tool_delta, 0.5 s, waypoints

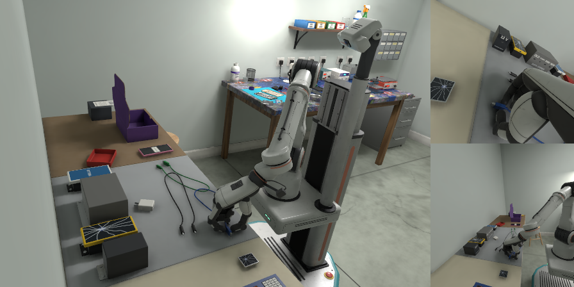R 101 729 846, -2 100 -7, -99 -3 -14, 3, tips 24 49 155, 25 84 157, 9 61 105, -14 57 94, -30 55 85. Base. Camera 727, 4 44 90, 100 -8 0

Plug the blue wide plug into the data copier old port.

R501500488500500500497t500507500i500500500m499499499r500500500l500500500 B500500500
